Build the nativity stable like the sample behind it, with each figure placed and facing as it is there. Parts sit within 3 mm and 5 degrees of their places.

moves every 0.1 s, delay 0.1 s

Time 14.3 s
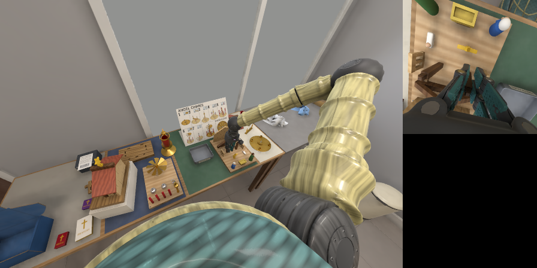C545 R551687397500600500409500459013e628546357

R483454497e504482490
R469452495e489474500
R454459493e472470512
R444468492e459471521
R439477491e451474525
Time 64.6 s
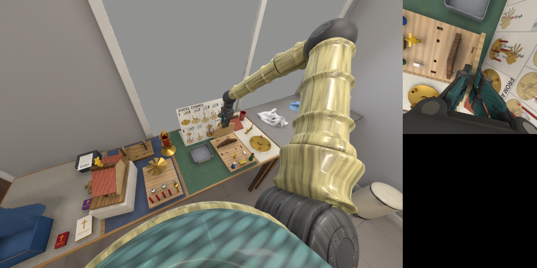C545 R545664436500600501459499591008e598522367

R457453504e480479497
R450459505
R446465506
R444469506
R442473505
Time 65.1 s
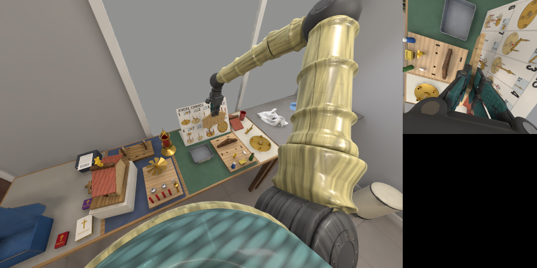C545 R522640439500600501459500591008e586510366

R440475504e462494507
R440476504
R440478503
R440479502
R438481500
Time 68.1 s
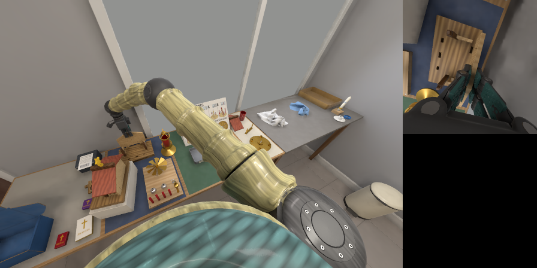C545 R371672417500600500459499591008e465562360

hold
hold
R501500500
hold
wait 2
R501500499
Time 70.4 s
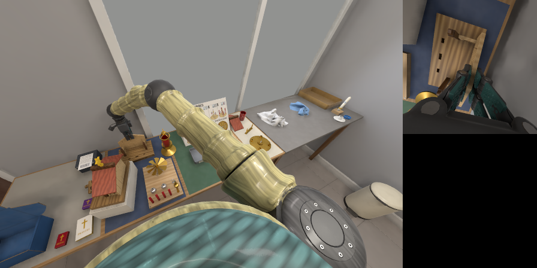C545 R372677415500600500459500591007e465564361

R501502500500500500516
R501500500
hold
R500497500
R500492499
R499484499
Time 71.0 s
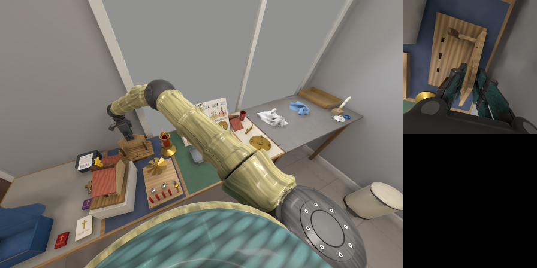C545 R373676415500600500459500591024e465563361

R500470500
R504459499500500500520
R515451496e521454506
R529450492499499500500
R543456490499496500500
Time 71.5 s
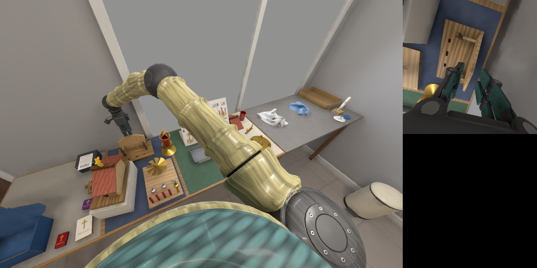C545 R375659414500600500459500591044e470548362

R553465487499493500500
R559473484499489499500
R561478484499485499500
R563485484499483499500
R564490484499483499500e557470507
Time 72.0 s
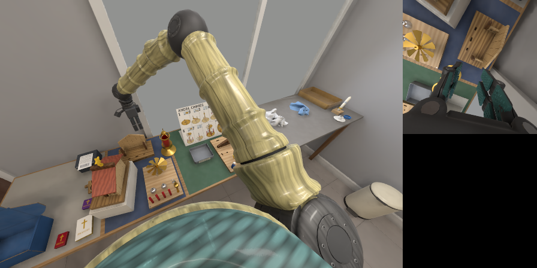C545 R403641407499600500445499583044e496517365

R565494484499482499500e558476507
R565497484499481499500e556480504
R565502484499482499500e555484503
R564505484500482499500e554489503
R564509484500482499500e553492502
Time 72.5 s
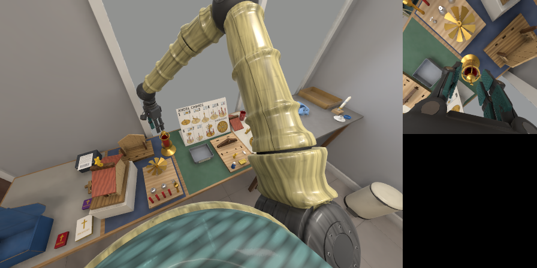C545 R438638398499600500420499560044e526503367

R564511484499482499500
R564512484499482499500
R564511485500482499500
R564511485500482499500
R564510484499482499500e558504494
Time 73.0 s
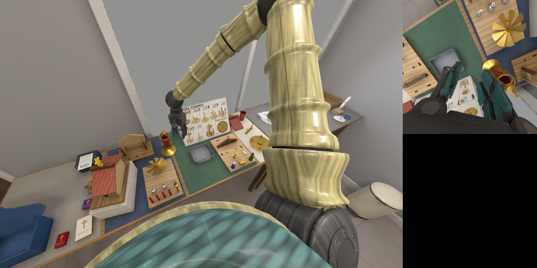C545 R473643390499600501405499530044e555500366

R564510484499482499500e560507492
R564511485500482500500e559507489
R563511485500482500500e558507486
R563512485500482499500e558510483
R563515485500482499500e556512481
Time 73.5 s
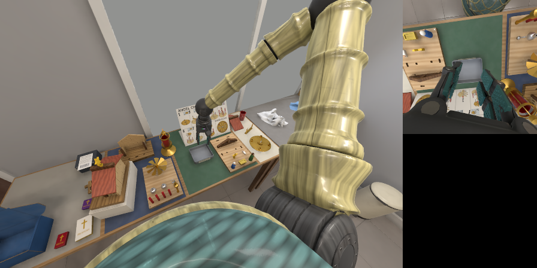C545 R508649381498600500400498496044e588503360

R562518485500482499500e553513480
R561523486500484499500e547514481
R558528486500486498500e537515484
R552536488500489498500e528518491
R545544490500493499500e520524500
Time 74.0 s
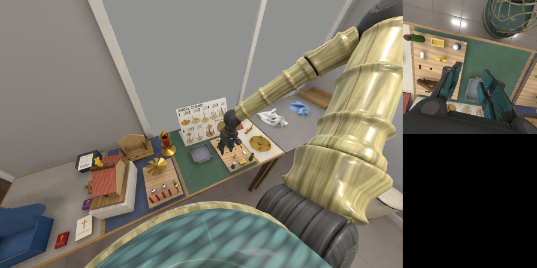C545 R541660373498600500406499465044e616511350

R533552493500497499500e514535511
R520554496e511545517
R510549498e508546517
R503539499e507540513
R500527499e505530509
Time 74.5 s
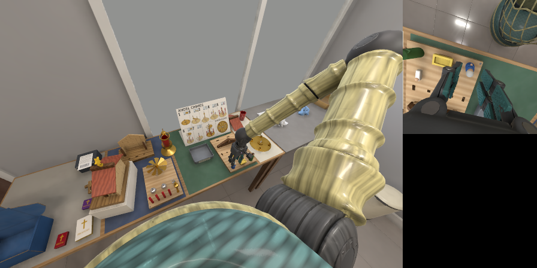C545 R556687369499600500409499459044e624531354

R500517499e503520505
R500508500
hold
hold
hold
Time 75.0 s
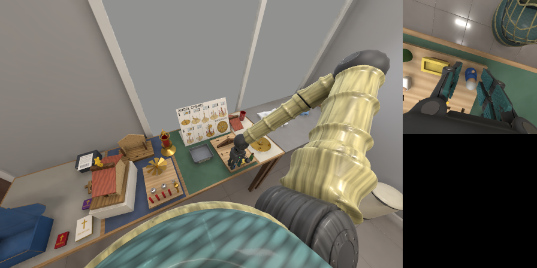C545 R557696369499600500409500459044e626540357

hold
hold
R498500499
hold
R499499499
hold
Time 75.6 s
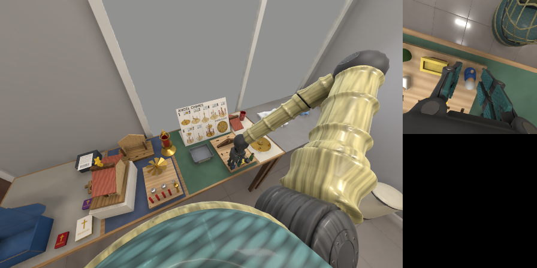C545 R556696369499600500409500459044e626541357

hold
R500500500500500500460
R499500500500500500460
R499500499500500500460
R500499499500500500470
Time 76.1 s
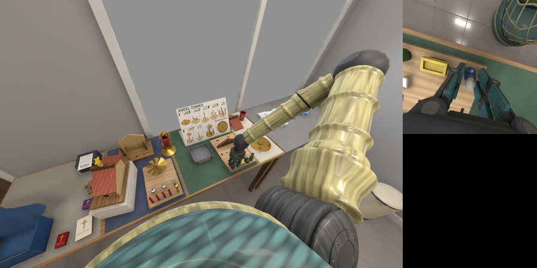C545 R556696369499600500409499459022e626540357

hold
hold
R499499500
R499494500
R499486499e500488495
R498475499e498476492
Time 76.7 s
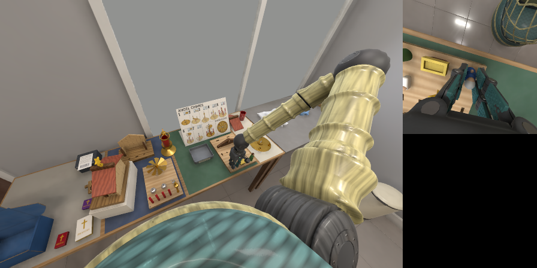C545 R556695369499600500409499459021e626539357

R495464500e494466490
R482457501e487463493
R468456502e479466499
R455462503e472475508
R446470505e466484515
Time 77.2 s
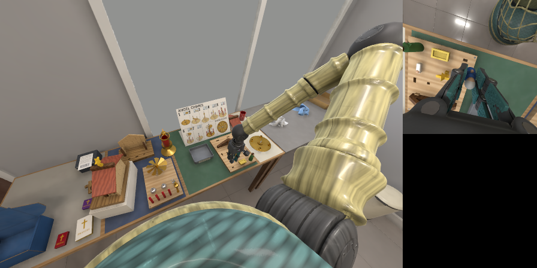C545 R549676370499600501409500459021e621523354

R441477505e459488521
R440481504e453490522
R438484504e449491522
R437487505e447493520
R437490505e445495518
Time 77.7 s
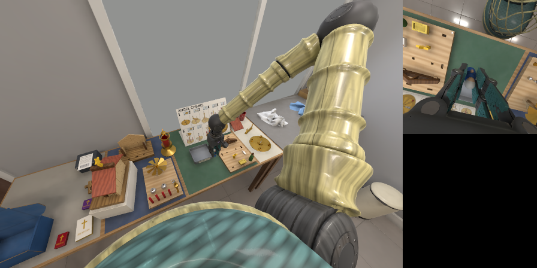C545 R517663372500600500409500459021e596515364

R437491505e446497516
R437492505e446497513
R436493505e446500511
R436494505e448502509
R436494506e449505508
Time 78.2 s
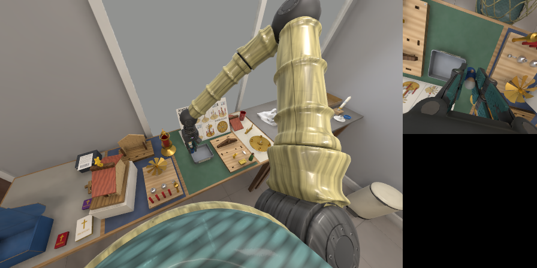C545 R483658375500600500409500459021e565512373

R436494506e450507506
R437494506e451508504
R437494506e452508502
R437493505501500501500e453510501
R437492505e455511499
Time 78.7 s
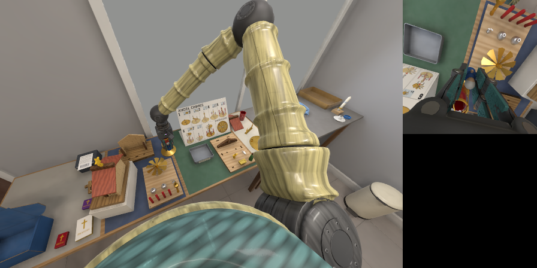C545 R448654378500600500409500459021e537515375

R437492506e455512498
R437492507e455513496
R437493507e455515495
R437498507e453520494
R438503507e452524493
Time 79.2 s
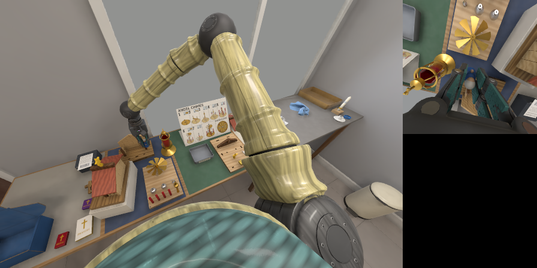C545 R414650381500600500409500459021e512522374

R439512507e450531492
R441521508e450536490
R446532508e452543490
R454540506e456547490
R467549505e465547491
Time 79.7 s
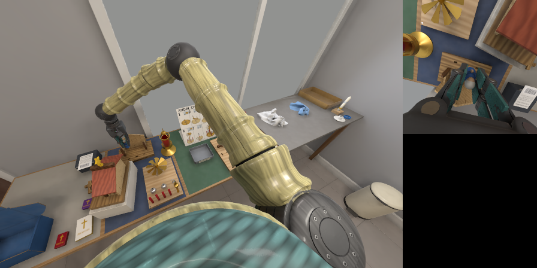C545 R381659384500600499409500459021e485541370

R481556504e473546493
R492552503e483539496
R499543502e490530498
R502530501e496521500
R501519501
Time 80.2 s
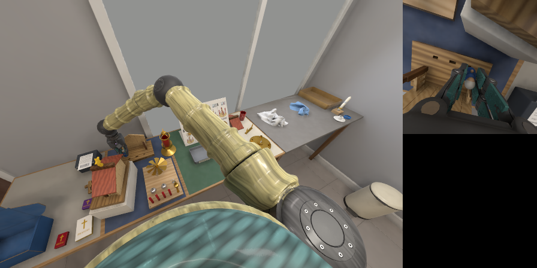C545 R371685385500600500409500459021e472563366

R501508501
hold
hold
hold
R500500500
hold
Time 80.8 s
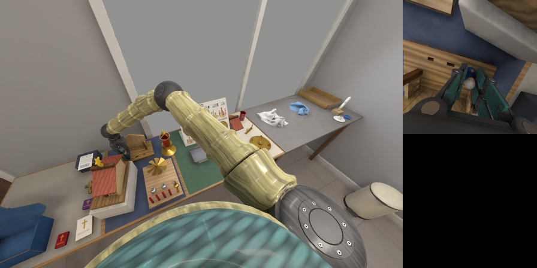C545 R371690386499600501409499459021e471567366

R500501500
hold
R501500500
hold
hold
hold
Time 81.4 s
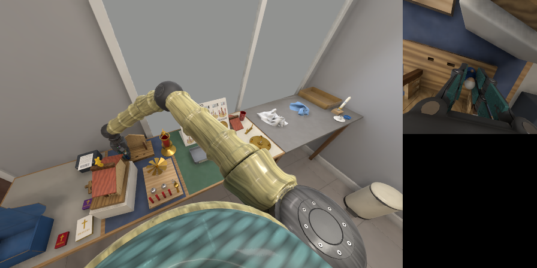C545 R371691386499600501409499459021e471567366

R500501500
R500503500
R500504500
R500505500
R500505500
R500505500
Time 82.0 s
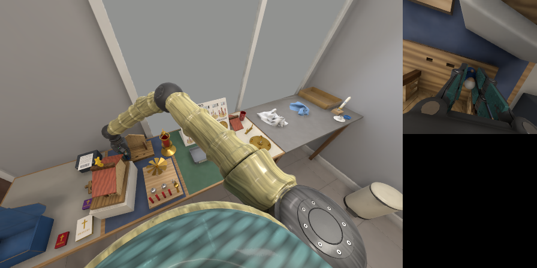C545 R371693386499600500409499459021e471569366

R500505500500501500500
R500505500
R500504500
R500504500
R500504500
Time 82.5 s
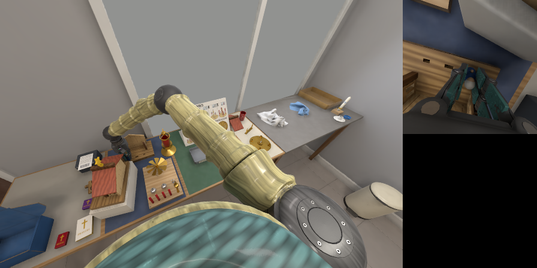C545 R371695386499600500408499460021e470571366

hold
hold
R501502500500500500515
R501501500
R500500500
R500497500
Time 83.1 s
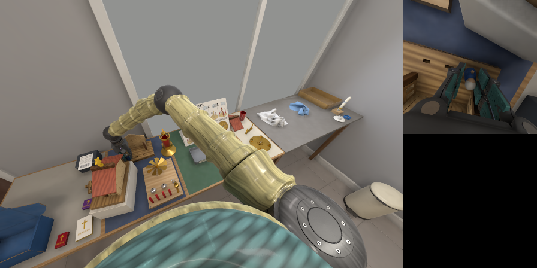C545 R372696386499600500408499460036e470571365

R500491499
R500484499
R500471500
R502459500500500500514e510473505
R510448500
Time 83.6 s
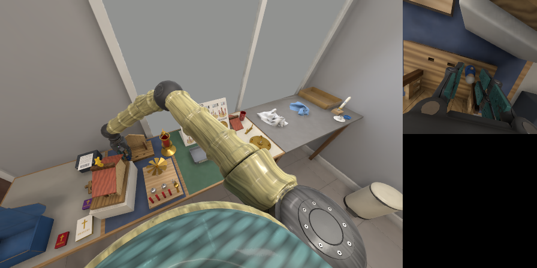C545 R372688386499600500408499460036e471565366

R520444499499501500500
R534448498499504500500
R547458497499507499500
R557469498499511499500e547456511
R562478497499515499500e549460509
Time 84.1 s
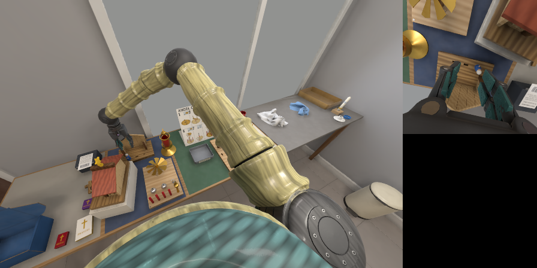C545 R386661386499600501406499465050e487539370

R564487497499516499500e547464506
R565492497500517499500e546468504
R566497496500518499500e545471502
R566500496499517499500
R567502497499517499500
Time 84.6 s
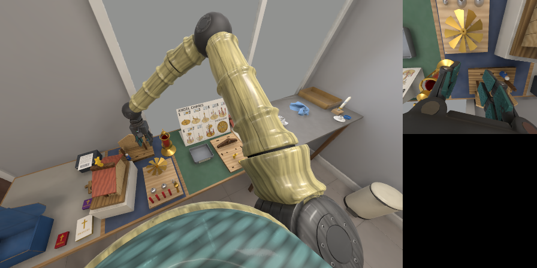C545 R420654384498600501400498495050e513519373

R566503497499518499500
R566504497499518499500
R566505497500517499500e538482495
R566505496500517499500e537484494
R565505496500517499500e536484492
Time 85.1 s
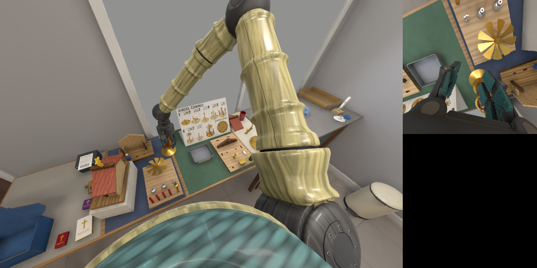C545 R456656382499600501404498527050e535507371

R565504496499518499500
R565503496499518499500
R566502497500517499500
R566501497500517499500e535486486
R566500497500517498500e538488486
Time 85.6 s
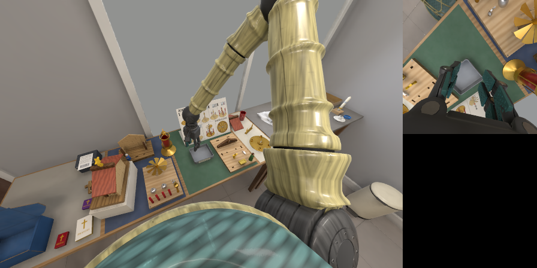C545 R492657380498600500418498557050e555498365

R565500497500517498500
R565500497500517499500
R565500497500517499500
R565500497500517499500e540494482
R566503498500516499500e541498482
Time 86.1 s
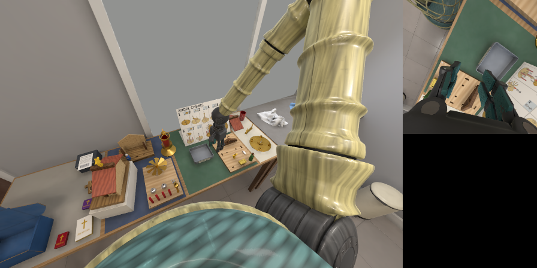C545 R527657378499600501440499580050e577492356

R565510498500513499500e535502486
R562518499499509499500
R557529501500505498500
R550539502500502498500e508524516
R537547502e519538520
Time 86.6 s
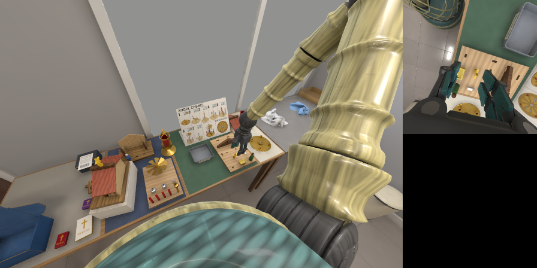C545 R561665377499600500458499591050e596495351

R525553502e517546525
R515552501e510547526
R506547501501500499500e514547520
R500535501e516539512
R499521499e515526505
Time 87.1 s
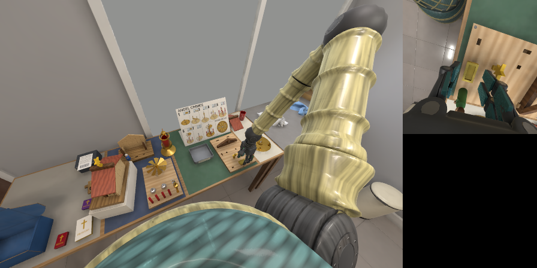C545 R573692377500600499459500591050e605519362

R499509500e510513501
hold
hold
hold
hold
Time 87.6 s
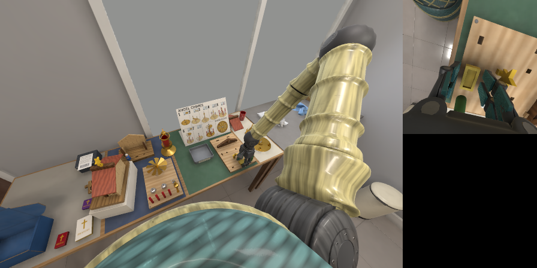C545 R573699377500600500459500591050e609527363

hold
R499499499
R499499499
hold
R500499499
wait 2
R499500499500500500460
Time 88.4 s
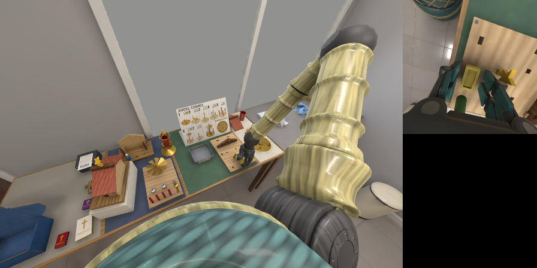C545 R573698377500600500459500591050e609526363

R499500499500500500460
R500499500500500500460
R500499500500500500490
R499497500500500500490
R499492499500500500490
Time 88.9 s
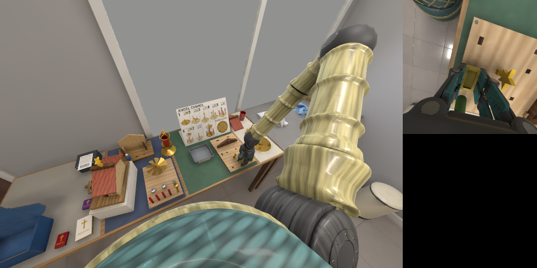C545 R573698377500600500459500591027e609526363

R499483499
R498472499
R491463499e477461491
R478456496e475458487
R464456494e475461487
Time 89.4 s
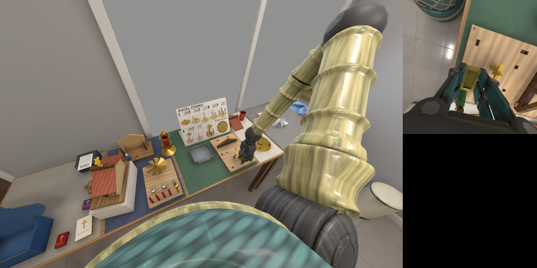C545 R572687377499600501459499591027e602514360

R453462492e473469492
R446471491e471479498
R441481490e466487505
R439488490e462494509
R438492491e459498512
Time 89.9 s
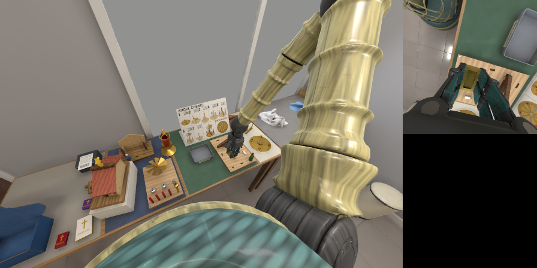C545 R546668373500600500459500591027e585498358

R437495493e457501512
R436496495e456503512
R437496498e458504510
R437496501e460505509
R437496503e462507508
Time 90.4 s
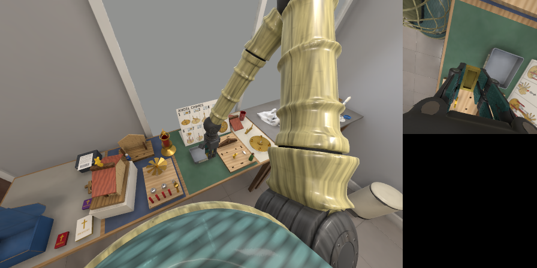C545 R512665370501600500459500591027e560497364

R436495505e465508507
R436494506e467510507
R437494508e468511507
R437493509e469512506
R437493510e469513505
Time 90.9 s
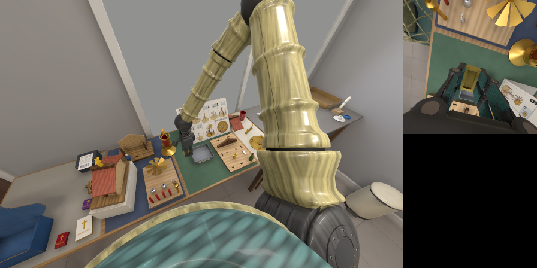C545 R477662372500600500459500591027e540502368

R438494511e467514504
R438494512e467516504
R438495512e466518504
R438497513e465519503
R438499513e463521502
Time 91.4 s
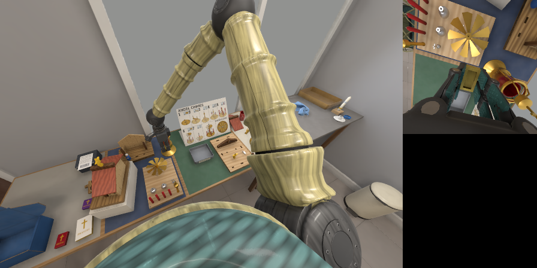C545 R443659378500600500459501591027e521510370

R437501513e462524501
R438504514
R439509515
R441515515
R444523514
